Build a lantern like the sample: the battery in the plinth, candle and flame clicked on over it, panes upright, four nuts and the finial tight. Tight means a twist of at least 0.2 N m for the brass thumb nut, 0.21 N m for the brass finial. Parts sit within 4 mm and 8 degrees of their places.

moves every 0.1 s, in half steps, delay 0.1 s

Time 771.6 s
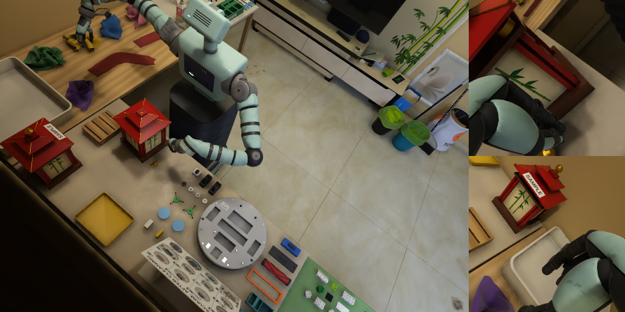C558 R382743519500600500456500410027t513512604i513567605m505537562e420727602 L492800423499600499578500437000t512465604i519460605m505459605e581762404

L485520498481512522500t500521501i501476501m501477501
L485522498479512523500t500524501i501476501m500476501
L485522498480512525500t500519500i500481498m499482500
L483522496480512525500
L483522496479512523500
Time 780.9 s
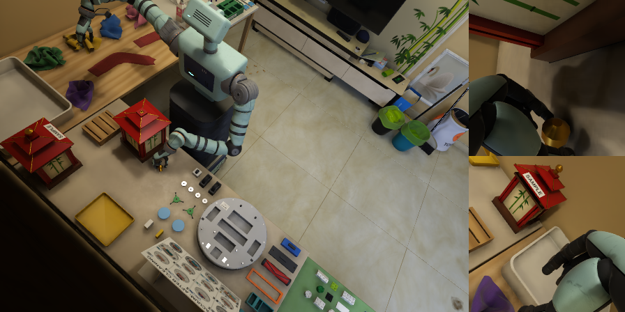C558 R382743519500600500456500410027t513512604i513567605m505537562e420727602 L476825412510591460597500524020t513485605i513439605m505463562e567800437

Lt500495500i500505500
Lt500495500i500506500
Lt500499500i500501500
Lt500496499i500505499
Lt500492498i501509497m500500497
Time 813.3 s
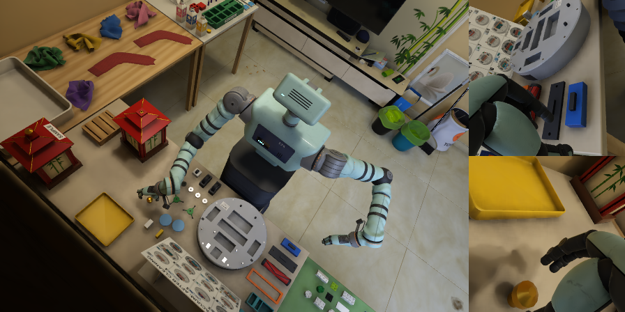C558 R470820367499600500401499517054t513507605i520572606m505574605e515788434 L675791319500600500600500504018t513482604i513440606m505463563e725741384

R499520503i501500500m501500500
Rt500507500i500497500m500499500
Rt500501500m500498500
Rt500504500m500497500
Rt500498500
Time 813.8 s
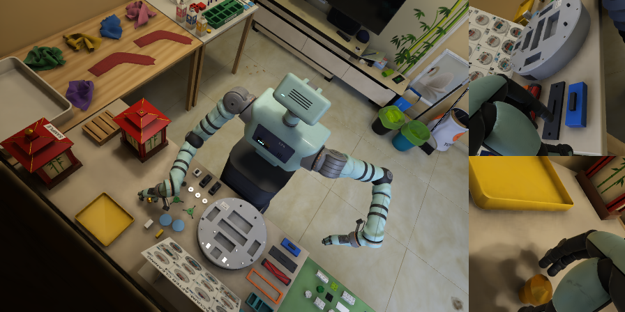C558 R470824367499600500401499517044t513512605i520569606m505569605e515788434 L675791319500600500600500504018t513482604i513440606m505463563e725741384

Rt500503500i500497500m500496500
Rt500504500i500495500m500495500
R501498502i500495500m500495500
Rt500504500i500495500m500495500
Rt500504500i500495500m500495500
Rt500504500i500494500m500495500
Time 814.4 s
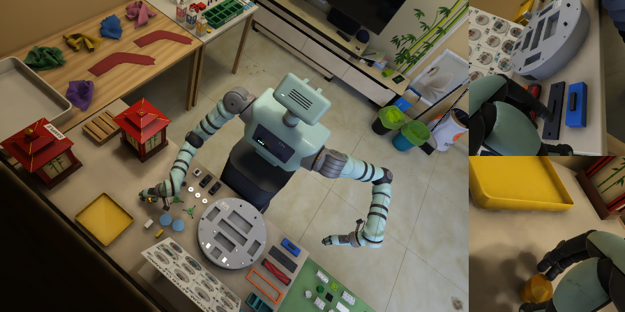C558 R470824367499600500401499517033t513516605i520563606m505562605e515788434 L675791319500600500600500504018t513482604i513440606m505463563e725741384

Rt500504500i500494500m500495500
Rt500505500i500494500m500495500
Rt500505500i500494500m500495500
Rt500501500i500498500m500499500
Rt500507498i500496498m500497498
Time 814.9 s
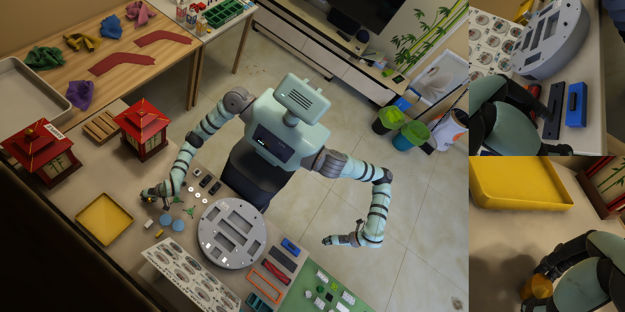C558 R470824367499600500401499517024t513520605i520556606m506556606e515788434 L675791319500600500600500504018t513482604i513440606m505463563e725741384

Rt501514496i499494498m500494497
Rt501518495i499492498m499492497
Ri499492498
R499496503i499491497m500492497
hold
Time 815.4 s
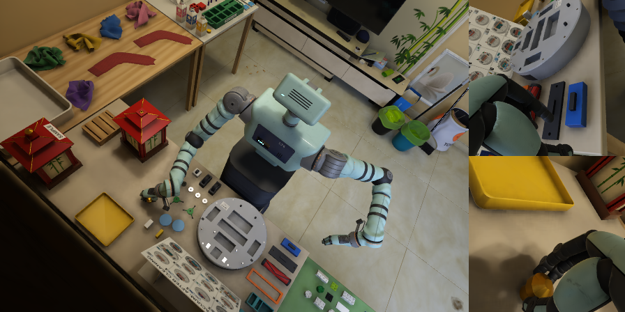C558 R470824366499600500401499517021t513522604i520555605m505556605e515788434 L675791319500600500600500504018t513482604i513440606m505463563e725741384

Rt502517495
hold
hold
R499494503
R499490503
R501484502
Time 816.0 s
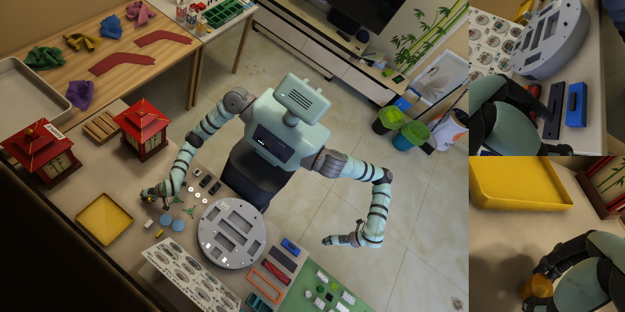C558 R470824367499600500401499517021t513522604i521555605m506556605e515788434 L675791319500600500600500504018t513482604i513440606m505463563e725741384

R501482502
R501480502
R499482503
R499486503
R501490502
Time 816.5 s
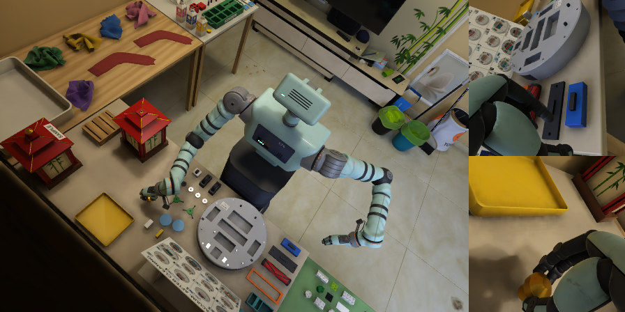C558 R470820367499600500401499517020t512522604i521556605m506554604e516788434 L675791319500600500600500504018t513482604i513440606m505463563e725741384

hold
hold
R499496503t503517495i497489497m499495498
hold
R499504503
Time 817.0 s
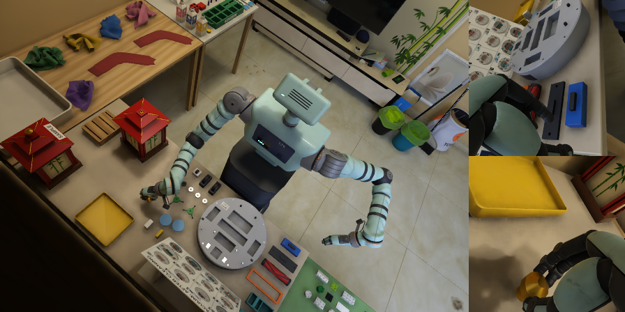C558 R470819367499600500401499517020t512522604i520556605m505554604e516788433 L675791319500600500600500504018t513482604i513440606m505463563e725741384

R499510503
R499510503
R499510503e492496503
R501506502
R501502502
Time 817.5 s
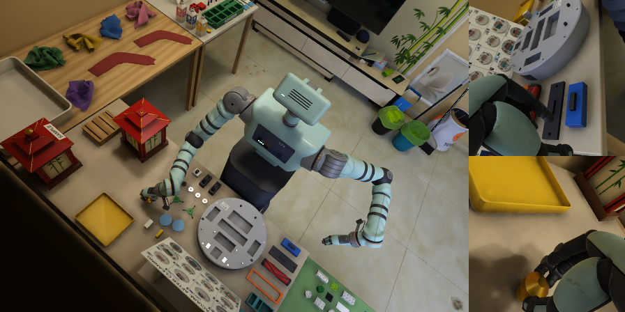C558 R470823366499600500401499517020t513522604i520557605m505554604e515788434 L675791319500600500600500504018t513482604i513440606m505463563e725741384

R499500503
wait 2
Rt502512497i499492498m500497499
Rt500503500i500498500m500499500
Rt500499500i500501500m500501500
Rt500499500i500501500m500502500
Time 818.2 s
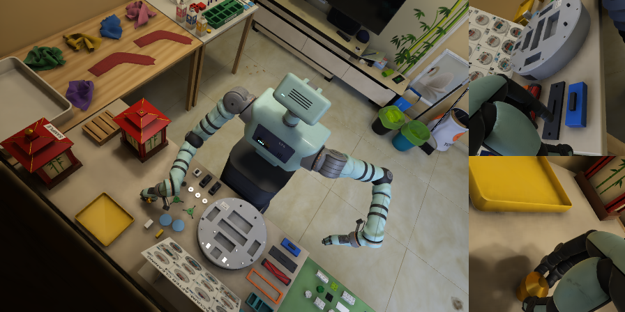C558 R470823367499600500401499517022t513521605i520557606m505554605e515788434 L675791319500600500600500504018t513482604i513440606m505463563e725741384

Rt500499500i500502500m500502500
Rt500498500i500502500m500503500
Rt500494500i500506500m500507500
hold
Rm501505501
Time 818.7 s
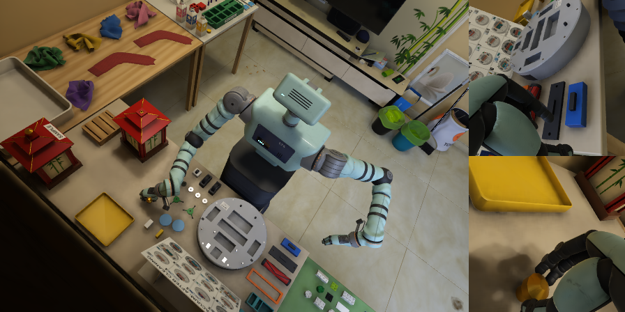C558 R470823367499600500401499517029t513518605i520561606m505558605e515788434 L675791319500600500600500504018t513482604i513440606m505463563e725741384

Rt500499500
hold
Rm500501500
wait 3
R500500500
R499504498
R497504499
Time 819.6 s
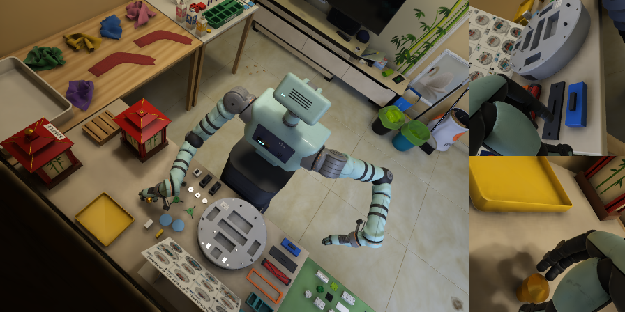C558 R470823366499600500401499517037t512515605i520565606m505564605e515788434 L675791319500600500600500504018t513482604i513440606m505463563e725741384

R498502501
R500500500499500498500
hold
R499496503
hold
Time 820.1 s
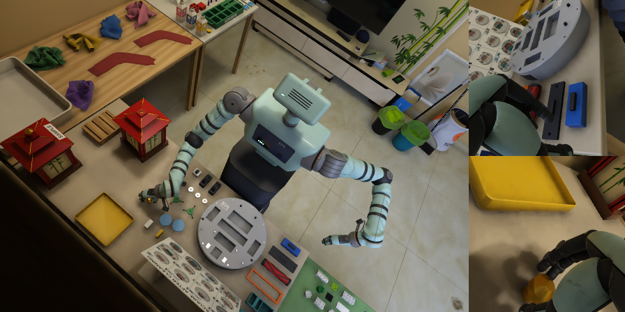C558 R470825366500600500401500517037t512515605i520565606m505564605e514787434 L675791319500600500600500504018t513482604i513440606m505463563e725741384

hold
Rt501502500i499500500m499500500
Rt501509500i498494500m498494501
Rt501509500
Ri499493500m499494500
Rt500504500i499494500m500495499
Rt500504499i500494499m500493498
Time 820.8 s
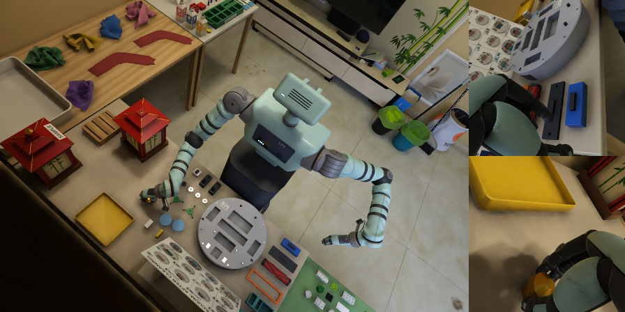C558 R470825366500600500401500517024t514522605i518558606m503558606e514787434 L675791319500600500600500504018t513482604i513440606m505463563e725741384

Rt500506499i500492499m500492498
Rt500507498m500491497
Rt500509498m500491497
Rt500511498m501492497
Rt500514498
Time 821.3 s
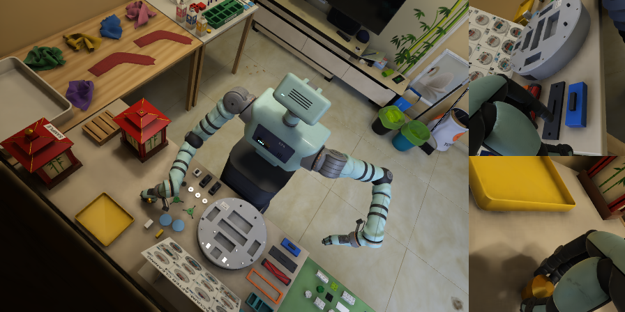C558 R470825366500600500401500517022t513520605i518554606m503554605e514787434 L675791319500600500600500504018t513482604i513440606m505463563e725741384

hold
hold
R499494503
R499488503
R501484502
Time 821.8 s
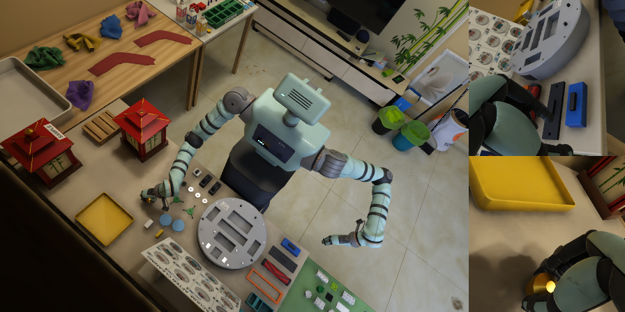C558 R470824366500600500401500517018t513523606i518554606m504553605e514787434 L675791319500600500600500504018t513482604i513440606m505463563e725741384

R501480502
R499478503
R499478503
R501482502
R501486502
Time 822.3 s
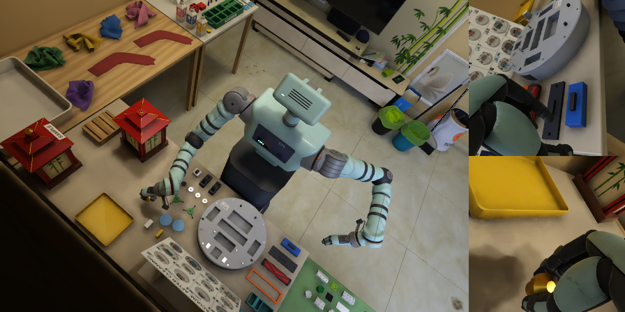C558 R470819366500600500401500517018t513523606i518554606m504553605e515787433 L675791319500600500600500504018t513482604i513440606m505463563e725741384

hold
hold
hold
R499492503 L499494503
R499482503e520496490 L499484503e503484501
R499470503e535486485 L500472504e506470498
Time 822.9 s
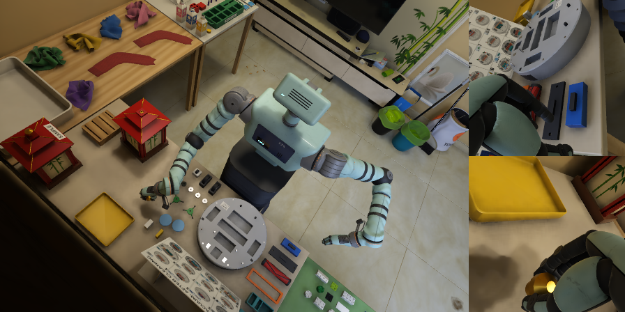C558 R469817366500600500401500517018t513523606i518554606m504553605e517787432 L674789319500600500600500504018t513482604i513440606m505463563e726740384

R501460502e537470484 L502462503e506460498
R501454502e537462484 L502454503e508454497
R501446502e538460481 L499446503498500501500e508448497
R499452503e529460486 L499450503e508454497
R499460503e521460492 L499458503e505460497
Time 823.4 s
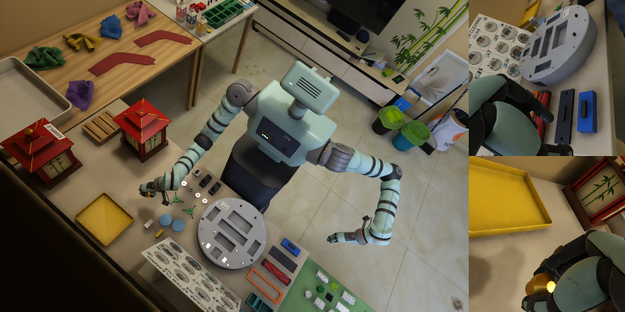C558 R470805366501600499401501517017t513523606i518554606m504553605e525780427 L675778319499600499600501504018t513482604i513440606m505463563e727730383

R499460503501500502500e519458493 L498458501e505460497
R499458503e519456493 L499458503e505460497
R499458503e518456491 L499456503e503458498
R501462502e515456493 L499460503e503460498
R501460502e515456493 L499460503e503462498
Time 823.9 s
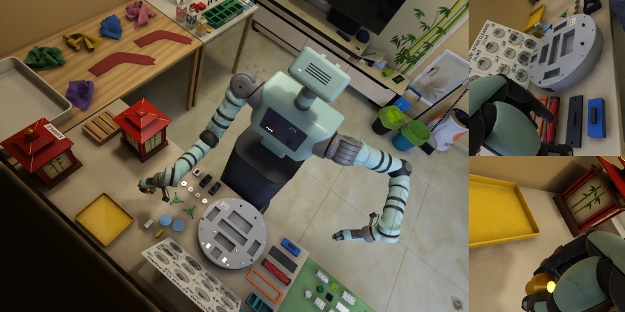C558 R470793366500600500401500517017t513523606i518554606m504553605e531765424 L675766319499600499600501504018t513482604i513440606m505463563e729716382

R499456503e518456491 L499454503e503458498
R499458503e515456490 L499456503e503458498
R499462503e513456491 L499460503502500499500e502460496
R498462501e515456490 L499460503e502462496
R498460501e517456489 L498460501e502460499
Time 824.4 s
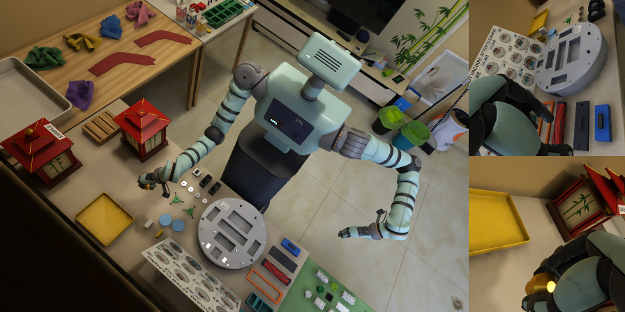C558 R470782366500600500401500517017t513523606i518554606m504553605e536753422 L675755319500600500600500504018t513482604i513440606m505463563e730704382

R499460503e520456487 L498458501e502458499
R499464503e520456487 L499462503e502460499
R499472503e517456489 L499472503e500466500
R501484502e519470488 L499482503
Re514488489
